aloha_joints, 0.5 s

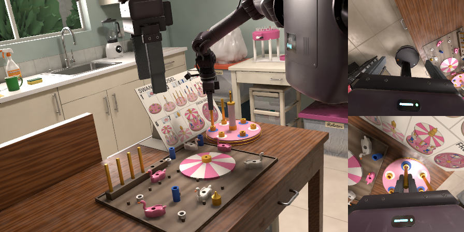R joints 62 96 -96 62 -60 18 71, 236 -722 141, 0 0 -100, -18 -98 0, 11. L joints 149 30 -126 106 -77 46 167, 444 159 478, 0 0 -100, 21 -98 0, 110. Torso joints 808. Base. Camera 423 702 586, -1 -95 -31, -99 6 -13
[2.599, 0.530, -2.203, 1.850, -1.337, 0.807, 2.911, 1.00, 1.083, 1.675, -1.680, 1.089, -1.053, 0.306, 1.245, 0.10, 0.808, 0.000, 0.000, 0.000]

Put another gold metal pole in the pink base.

[2.599, 0.530, -2.203, 1.850, -1.337, 0.807, 2.911, 1.00, 1.062, 1.653, -1.708, 1.074, -1.004, 0.325, 1.268, 0.00, 0.808, 0.000, 0.000, 0.000]
